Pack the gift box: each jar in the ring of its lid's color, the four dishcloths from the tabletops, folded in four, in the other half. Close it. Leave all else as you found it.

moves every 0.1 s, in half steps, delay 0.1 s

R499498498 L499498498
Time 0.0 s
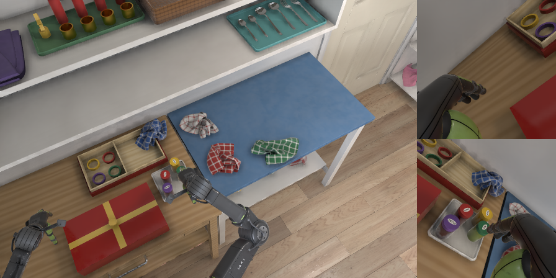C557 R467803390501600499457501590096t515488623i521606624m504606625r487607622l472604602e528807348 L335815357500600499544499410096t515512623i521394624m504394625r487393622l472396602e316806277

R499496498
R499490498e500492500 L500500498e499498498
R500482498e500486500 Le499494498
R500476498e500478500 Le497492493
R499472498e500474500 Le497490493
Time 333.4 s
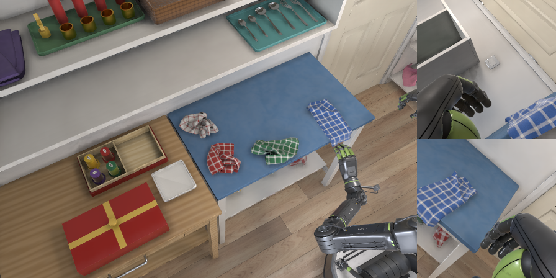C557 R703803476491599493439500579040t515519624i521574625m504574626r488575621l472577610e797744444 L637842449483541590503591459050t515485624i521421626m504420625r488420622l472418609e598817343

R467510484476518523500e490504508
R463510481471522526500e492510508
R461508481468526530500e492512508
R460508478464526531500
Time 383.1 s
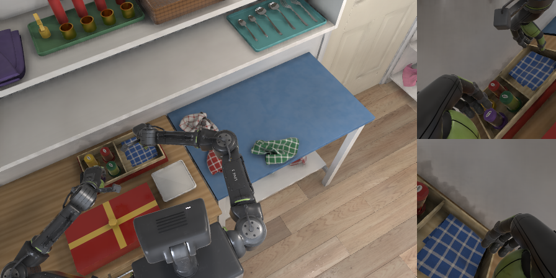C557 R415814452496600507451492587045t515517624i521577625m504577625r488578622l472579609e504759411 L386791393497598517520518404045t515483624i521424625m504423625r487422622l472421610e345770305

Rt500505500i500495500m500495500r500495500l500495500 L504498501t500495500i500505500m500505500r500505500l500503500
R506498501500496500500 L509506512500502500500
R510500502500492502500t500505500i500495500m500495500r500495500l500495500 L515516526498504500500t500495500m500505500r500505500
R512502503499488504500t500504500i500496500m500496500r500496500l500496500 L520524539496506499500t500496500i500504500m500504500r500504500l500503500
R514502503499484504500i500498500m500499500 L522528548496506501500i500502500m500501500l500505500
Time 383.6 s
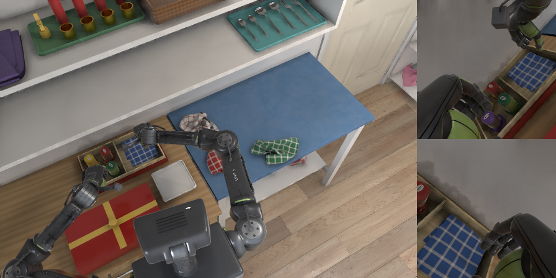C557 R416814452496600506448493585036t515521624i521572625m504572625r488573622l472574609e506759411 L387793396497599517518517403036t515479624i521428625m504428625r487427622l472423610e345771308

R514502503497482503500t500507499i500496499m500498500 L523530551496506501500i500502500m500502500l500503500
R514502501497484503500t500501500i500498500 L523532551496506499500t500496500i500502500l500502500
R514500501500484502500t500506499i500496499m500497499e518500502 L523530551496506499500t500501500i501500500m500501500
R512500501500482502500t500498500i500501500m501500500 L522530548498506500500t500499500i501500500
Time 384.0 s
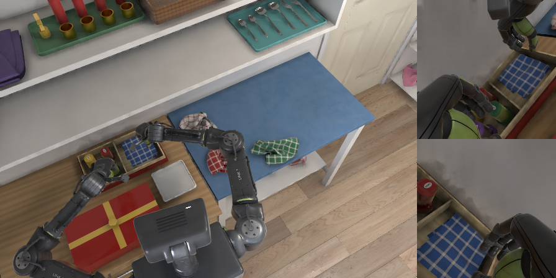C557 R418815453493600504438493578028t515526624i521568625m504569625r488570622l472572609e511761412 L391800407498599513514513402030t515476624i521431625m504431625r488430622l472427610e349774318

R514500503499482504500m500501500 L521530550498508500500t500501500i500499500
R512502501497484503500t500497501 L521530550496508501500
R512504501497484503500 L522532548496506501500
R510504500499484504500 L520534548498506500500
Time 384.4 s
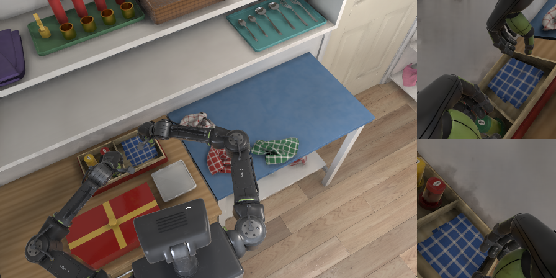C557 R420816454491600502429492570029t515525624i521569625m504569625r488570622l472572609e515762413 L395807418499600509508510401030t515476624i521431625m504431625r488430622l472428610e355777328

R510506502500484502500 L518536547498506500500
R510506500500486500500 L514538546498506500500e531512536
R508510500500488500500 L508542543498506500500e528508531
R507514497502488499500 L505546540498506500500e528512529
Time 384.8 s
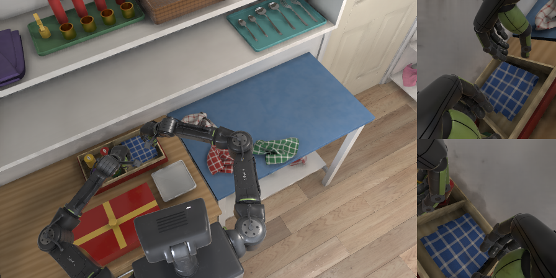C557 R422817454489599500421492561030t515525625i521569625m504570625r488570622l472572609e518764413 L399816428500600507504507400030t515476624i521430625m504431625r488430622l472428610e361780336

R507516497503488497500 L501548539e531522528
R504514499501488494500 L502548537500504500500
R504514499501490496500 L501542533500504500500
R503514497501490496500 L500538529500504500500
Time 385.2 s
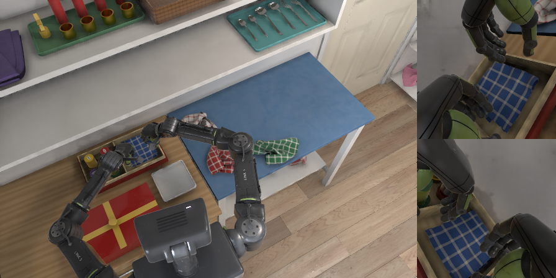C557 R424821455492600501416493554030t515525625i521569625m504570625r488570622l472572609e518767413 L399826437500600505500505400030t515476624i521430625m504431625r488430622l472428610e367783341

R503510497 L499528520500504500500
R501504496500496498500 L501518513
R501502496 L501508506
hold
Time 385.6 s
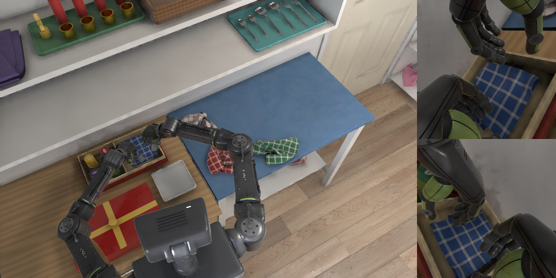C557 R424824455494600501413494549030t515525625i521569625m504570625r488570622l472572609e518768413 L399833443501600504497504400030t515476624i521430625m504431625r488430622l472428610e372786345

hold
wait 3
R499498496
hold
hold
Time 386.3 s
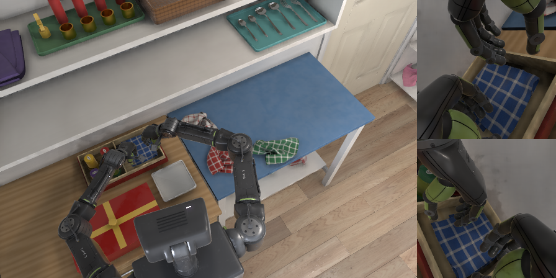C557 R424824454494600501413495549030t515525625i521569625m504570625r488570622l472572609e518768413 L399834443500600504497504400030t515476624i521430625m504431625r488430622l472428610e372786345

hold
L500500498
L500504498
L500508498
L500510498
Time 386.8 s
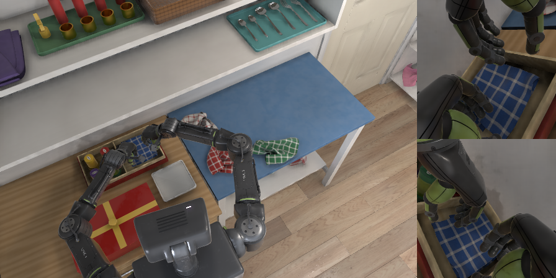C557 R424824454494600501413495549030t515525625i521569625m504570625r488570622l472572609e518768413 L399835443500600504497504400030t515476624i521430625m504431625r488430622l472428610e372787345

L503510497
L503510497
L502508499
L500508498
